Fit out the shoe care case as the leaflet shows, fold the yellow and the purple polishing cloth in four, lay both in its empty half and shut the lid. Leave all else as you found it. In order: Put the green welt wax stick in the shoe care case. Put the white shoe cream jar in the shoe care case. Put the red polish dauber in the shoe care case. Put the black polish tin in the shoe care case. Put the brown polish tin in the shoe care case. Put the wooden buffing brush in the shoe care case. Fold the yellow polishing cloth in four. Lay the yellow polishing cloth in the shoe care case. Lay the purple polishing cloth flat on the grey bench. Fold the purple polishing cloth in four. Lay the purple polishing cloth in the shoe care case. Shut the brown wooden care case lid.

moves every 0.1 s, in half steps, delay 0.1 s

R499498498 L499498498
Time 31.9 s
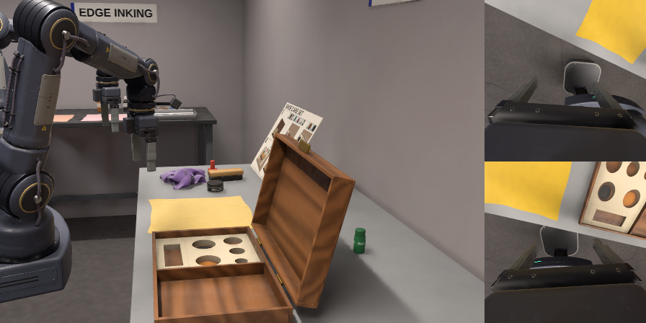C514 R438581560500600500548500412110e409497492 L398572638500600500547500412110e324498616

R499494498 L497494499
R497480499e500482500 L497480499e500482500
R497464499e500464500 L499462498e500464500
R497448499e500454500 L499448498e500454500
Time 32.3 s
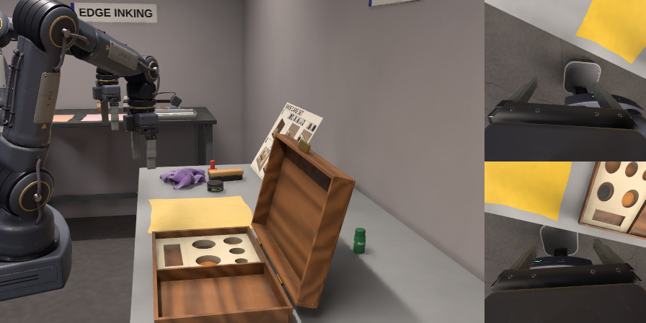C514 R438578560500600500548500412110e408496492 L398569638500600500547500412110e324497616

R499446498e499456498 L499446498e500456500
R499452498e499458498 L497452499e500458500
R499458498e500458500 L499458498e500458500
R499460498e501456502 L497460499e500456500
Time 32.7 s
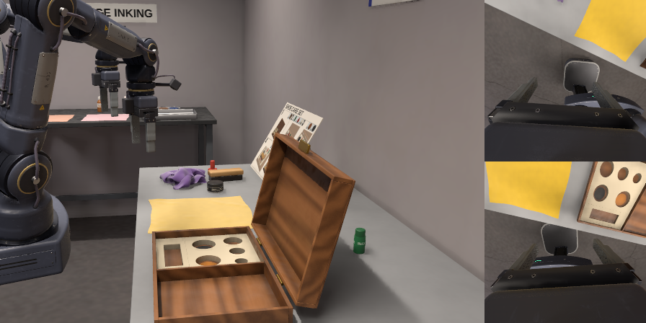C514 R438568560500600500548500412110e408487492 L398559638500600500547500412110e324488616

R497470499e503458503 L499470498e503458501
hold
hold
hold
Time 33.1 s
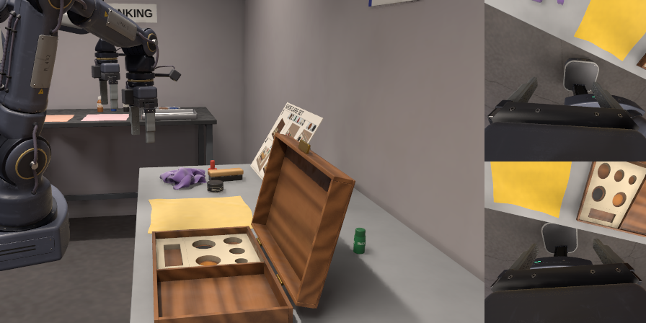C514 R438564560500600500548500412110e409479492 L398554638500600500547500412110e324480617

hold
hold
B500500499
B501502493
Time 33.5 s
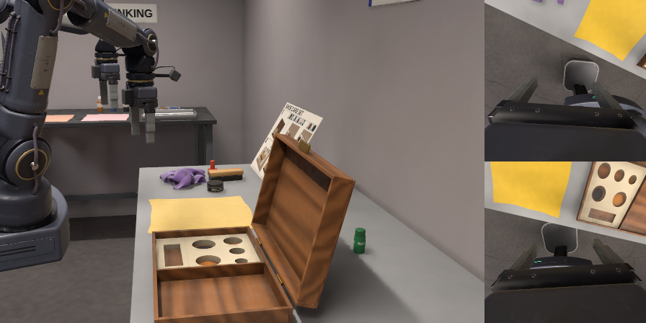C514 R438564560500600500548500412110e409480492 L398554638500600500547500412110e324480617

B503504485
B504507475
B506509466
B507511457
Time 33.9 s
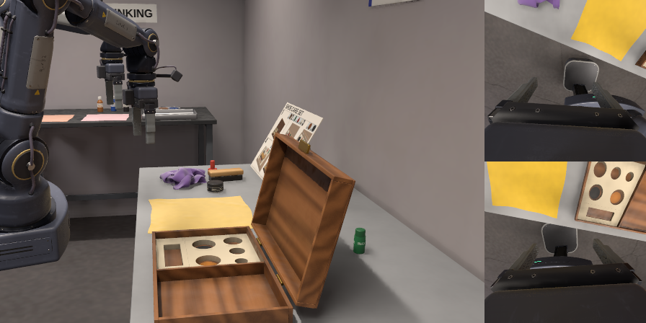C514 R439564558500600500543500410110e407480492 L403554637500600500543500410110e327480619

B509513448
B510515441
B512516435
B513517430
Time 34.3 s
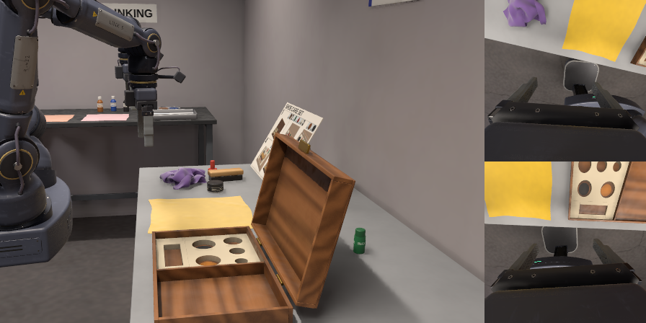C514 R442564550500600500529500404110e400480490 L418554634500600500528500404110e340480627

B514519425
B514520420
B515520417
B516521413
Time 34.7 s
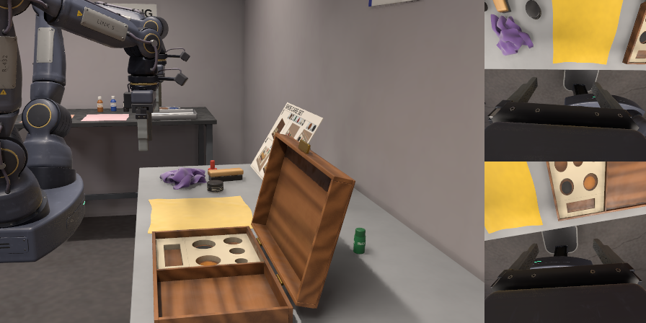C514 R444564538500600500507500400110e390480489 L439554626500600500507500400110e360480636

B516522414
B515521415
L496498500 B516522413
B515520419
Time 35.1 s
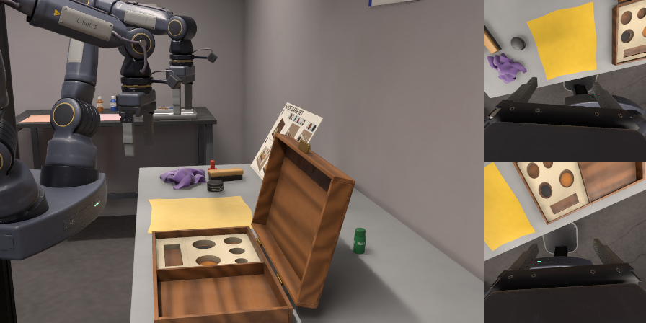C514 R443564525500600500482500402110e379480490 L460554611500600500482500402110e386480640

B515520421
B513518426
B512518430
B511516437
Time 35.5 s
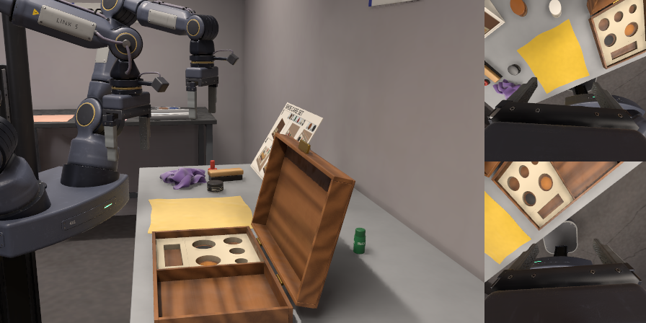C514 R439564514500600500461500408110e369480494 L475554594500600500461500408110e409480639

B510514444
B508512453
B507510461
B505508469
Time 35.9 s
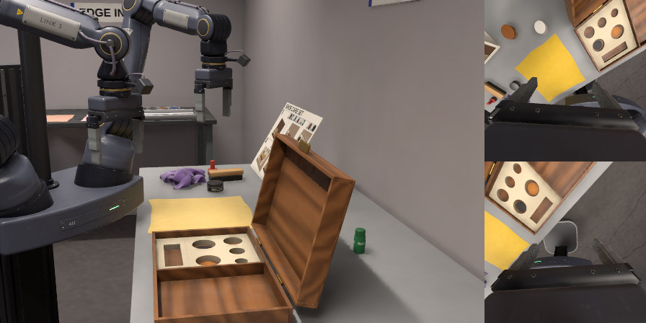C514 R435564507500600500447500415110e362480498 L482554580500600500447500415110e426480634

B504505480
B502503488
hold
hold
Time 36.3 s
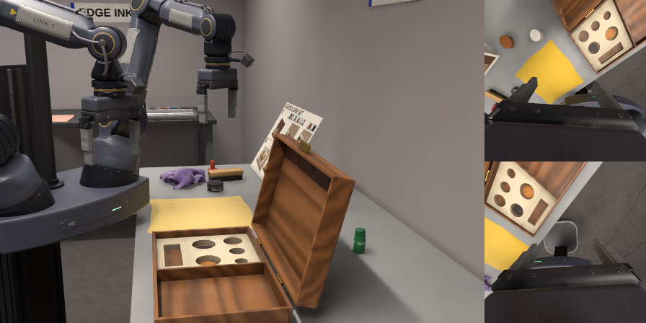C514 R434564504500600500443500418110e359480500 L485554575500600500443500418110e432480632

hold
hold
hold
L514506508496502495460
L533516515494506489460
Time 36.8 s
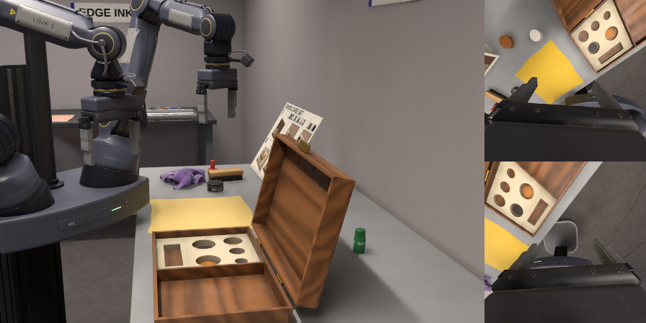C514 R433564504500600500443500418110e359480500 L485554575500600500443500418110e432480632

L562532528487508483460
L581542534483512478500
L601552537478516474500
L613558533476518470460
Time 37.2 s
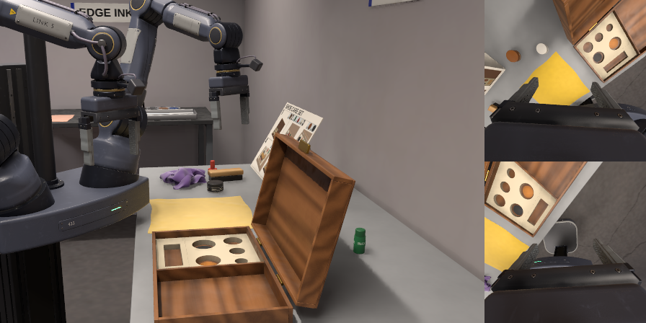C514 R433564504500600500443500418110e360480500 L496560580510599492438499421099e432480632

L622562525474520469474
L623562514472522472500
L621562499473524474500
L624564488473526474500
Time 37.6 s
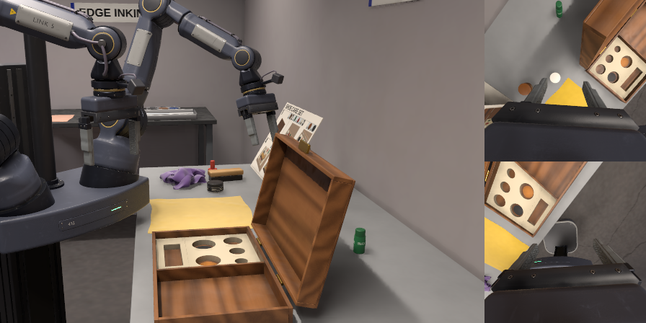C514 R434564504500600500443500418110e359480500 L520573584525593472427499431070e441482628

L621564476474528476500
L616564467473528480500
L610564452472528483500
L602562441473526485500
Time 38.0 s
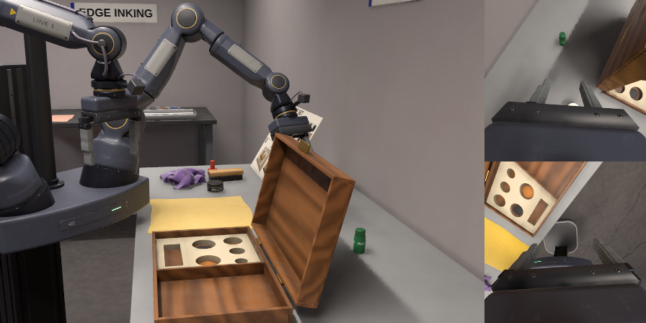C514 R434564504500600500443500418110e359480500 L545586580530582451415500447058e465494627

L587560425478522487500
L572560411481518490500
L552556410486512492500
L536554420490508495500
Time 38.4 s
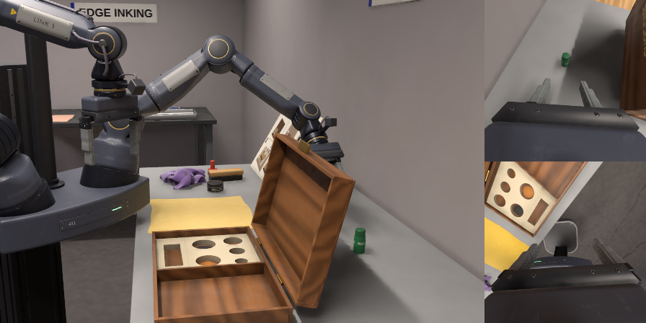C514 R434564504500600500443500418110e359480500 L564600566527571434408500461058e485516626

L523540440
L513528461
L504512477
hold
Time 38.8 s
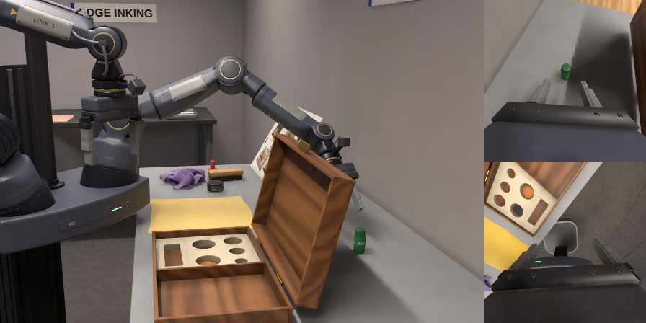C514 R434564504500600500443500418110e359479500 L570609554526567431406500465058e492529620

L499498496
hold
hold
hold
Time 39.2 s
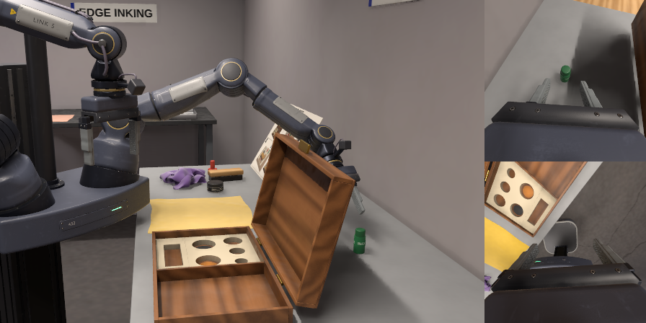C514 R434564504500600500443500418110e359479500 L570610553526567430406500465058e493530619

hold
hold
L496498500
L496496500
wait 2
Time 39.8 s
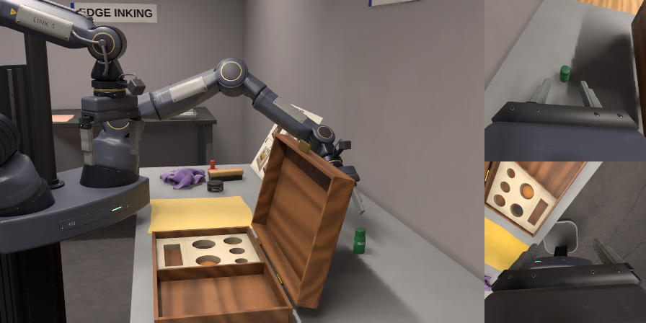C514 R434564504500600500443500418110e359479500 L570610552526567430406500465058e492529619

hold
L499508492
L504518482
L508528471
L513532465
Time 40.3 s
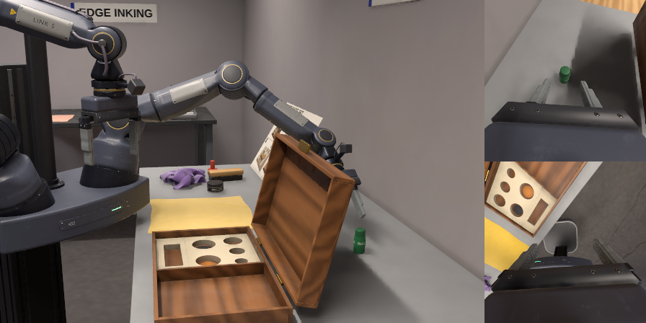C514 R434564504500600500443500418110e359480500 L571612550526567430406500465058e493531618

L513536461
L512534463499498498500
L508526471
L505518479
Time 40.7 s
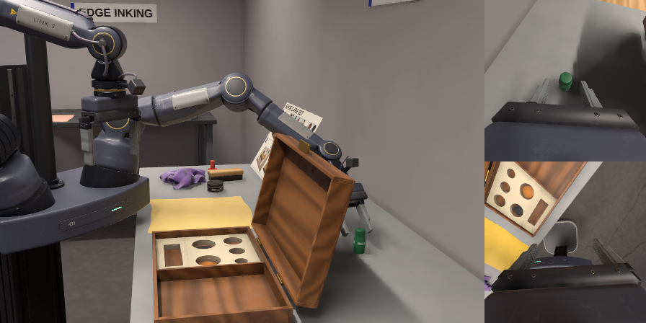C514 R434564504500600500443500418110e359479500 L574620543527567430407500464058e496539612

L502510489
L500502494
L499498498
hold
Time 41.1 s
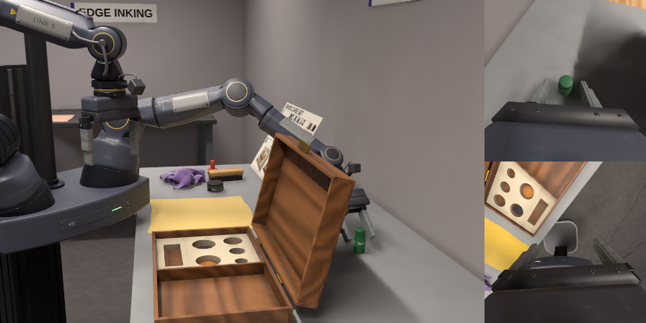C514 R434564504500600500443500418110e359479500 L575622540527567430407500464058e497543609

hold
L496498501500500500460
L496498501500500500460
L498498501500500500460
hold
L497498499502500499460
L497496499502500499462
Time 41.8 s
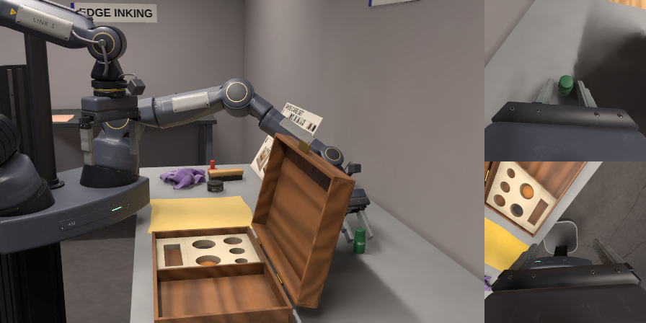C514 R434564504500600500443500418110e359479500 L575622540527567430407500464039e497543609

hold
hold
L494490507
L489478521
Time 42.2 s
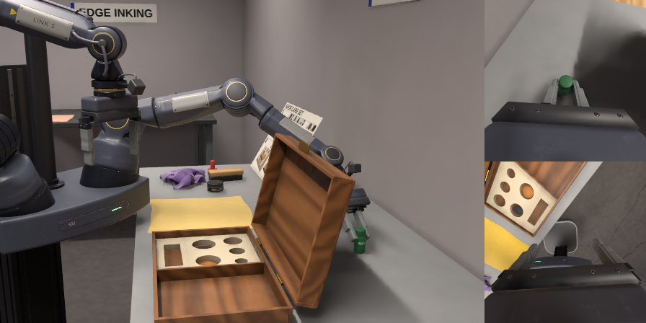C514 R434564504500600500443500418110e359479500 L575622540527567431407500464027e497543609

L482460539
L477444558
L469434571
L464432580
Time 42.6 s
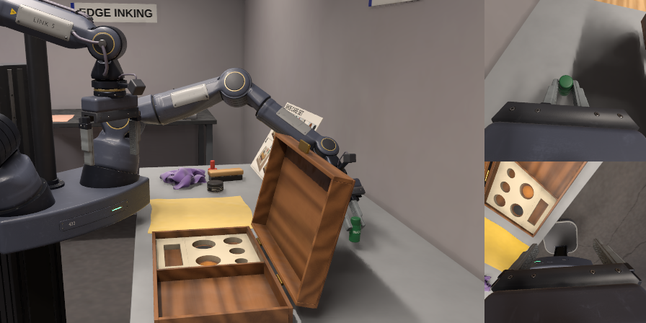C514 R434564504500600500443500418110e359479500 L572615547527567431407501464027e495534615

L451440587498498501500
L438456598498496501500
L417468599500494500500
L399480583
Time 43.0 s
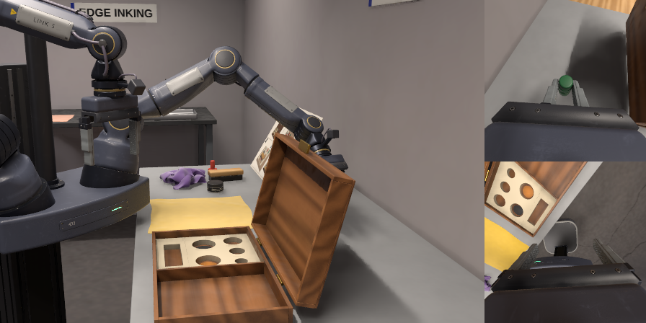C514 R434564504500600500443500418110e359480500 L563604565529567431408500462027e486520630

L379488558
L366494529e431446545
L357496504501504502500
L357498487501506502500
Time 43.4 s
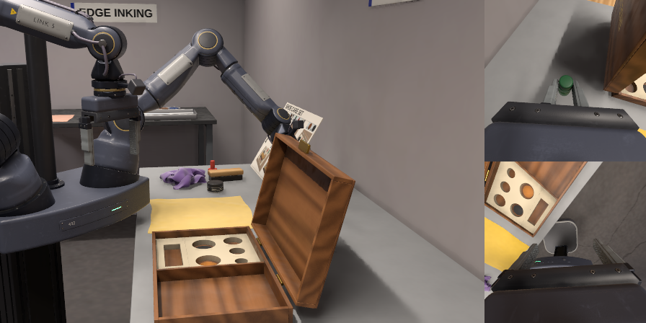C514 R434564504500600500443500418110e359479500 L540601578530567432408501460027e471507644

L360498473
L365498454498500501500
L389500437498496501500
L417502431500494500500
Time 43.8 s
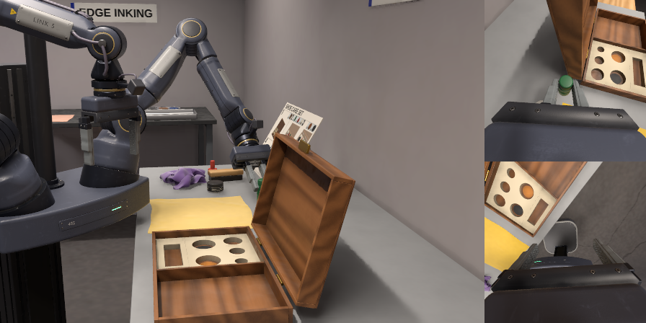C514 R433564504500600500443500418110e360479500 L512601573529567432408500462027e460501650

L440500431500492500500e535606572
L452496422500488500500e562618541
L467492399500478500500e601618479
L479488375500468500500
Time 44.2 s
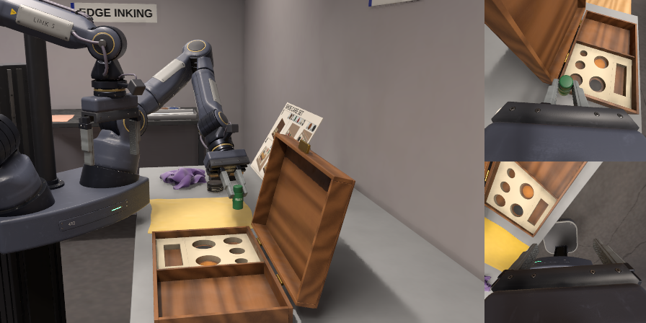C514 R434564504500600500443500418110e360480500 L498601559532568434410500456027e466520663

L498486364499462498500
L516486366499460498500e604556322
L525490367500458500500e577542311
L526506386502462499500e547536329
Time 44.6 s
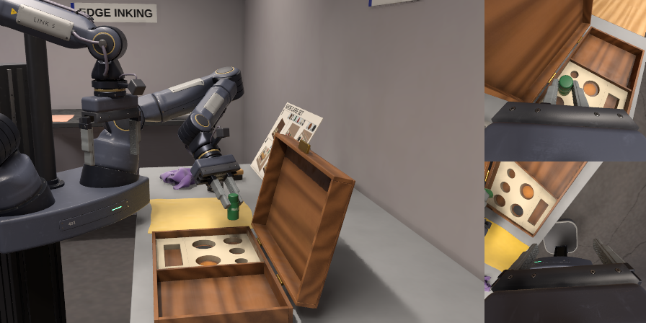C514 R434564504500600500443500418110e360479500 L497599533547567443423500436027e491538638

L518536423502472499500e526546375
L511556460501484497500e516554428
L506556487
L502540499500498500500
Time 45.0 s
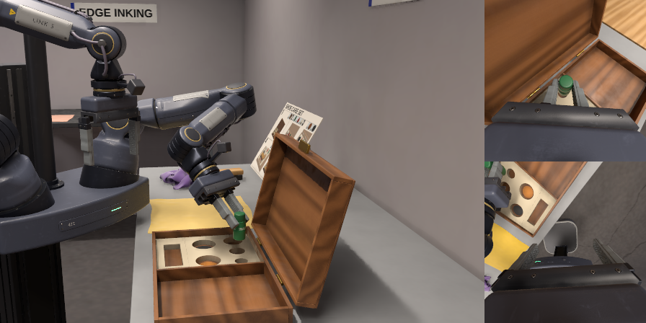C514 R433564504500600500443500418110e359479500 L501605515558567454438500422027e498547611

L501522504
L499508503
hold
hold
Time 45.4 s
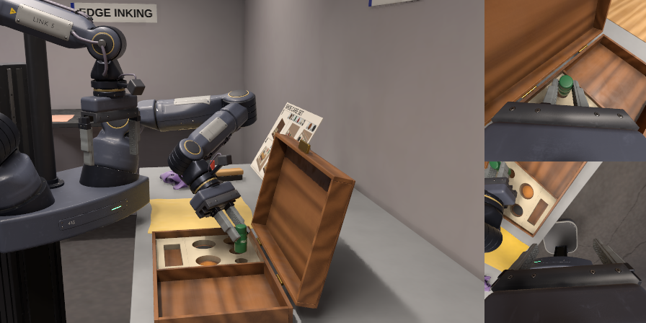C514 R433564504500600500443500418110e359479500 L501610514558567455439500421027e498551610

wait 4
L501498502
hold
hold
hold
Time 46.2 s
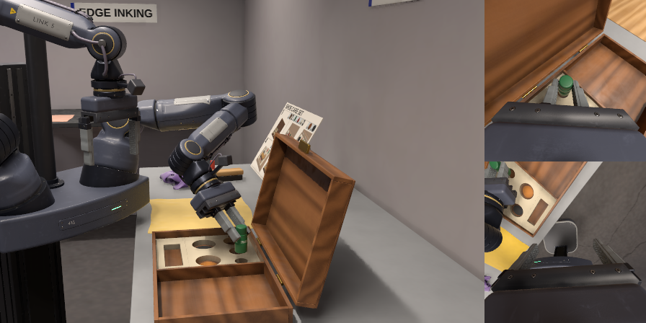C514 R433564504500600500443500418110e360479500 L501611515558567455439500421027e498551610

L496500501
L496504501
L497510503499500498500
L497510503
L497510503
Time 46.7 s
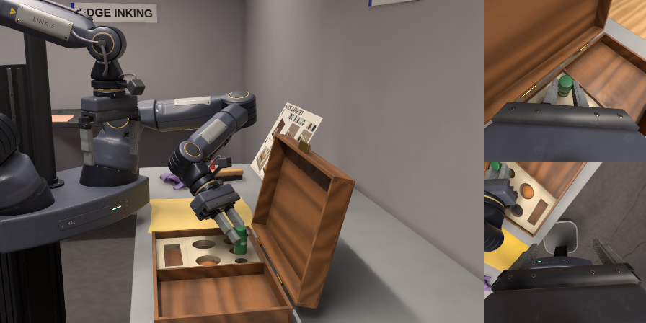C514 R433564504500600500443500418110e360479500 L501612515559567455439500421027e498551610

L497510503
L499510503
L499510503
L499510503
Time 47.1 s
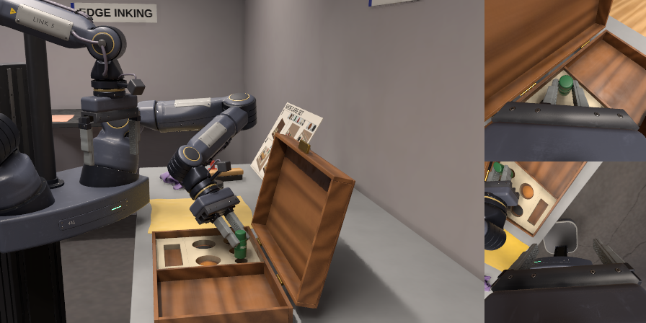C514 R433564504500600500443500418110e359479500 L501614515559567455439500421027e498553610

L498510501e501518504
L498510501e501518502
L498510501e500514500
Re502496499 L498510501e501506497
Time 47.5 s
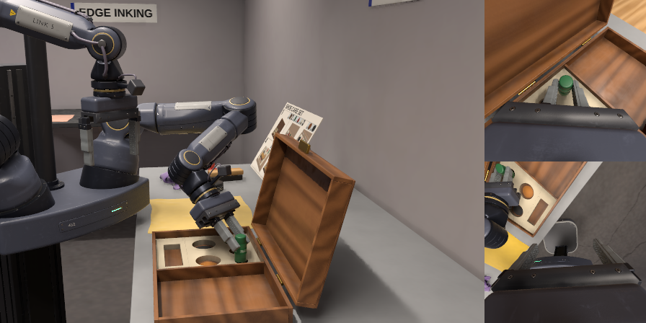C514 R433564504500600500443500418110e359480500 L501617515559567454439500421027e499556610

L498498501
hold
hold
hold
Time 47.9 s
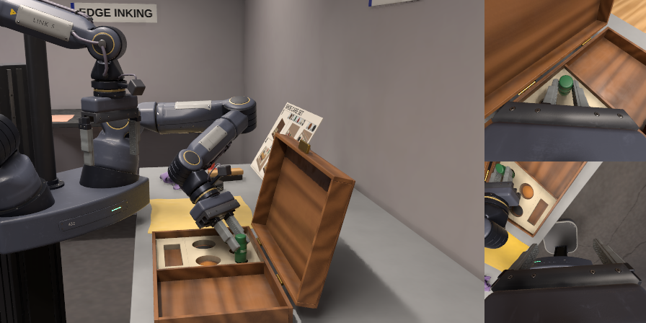C514 R433564504500600500443500418110e359480500 L501617515559567455439500421027e499555610

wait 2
L498500501
L498504501
L496508500
L498498501
hold
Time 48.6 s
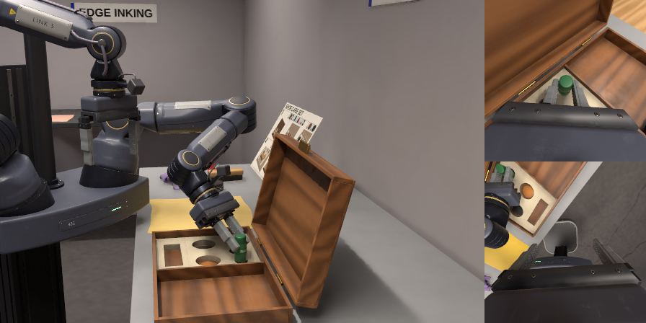C514 R433564504500600500443500418110e359480500 L501617515560566455439501421027e499555610

hold
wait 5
L496496500
hold
L497496499
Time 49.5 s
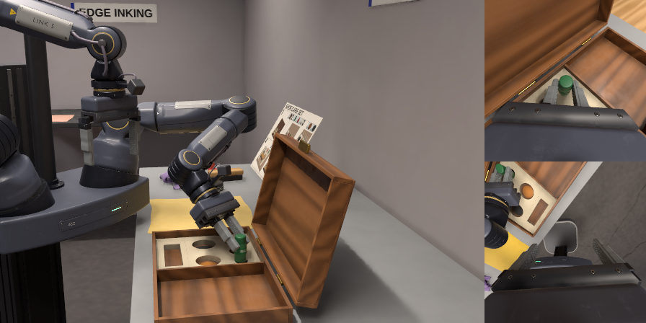C514 R433564504500600500443500418110e359480500 L501617515559567455439500421027e499555610

L498500501
L498504501
L498510501
L498512501
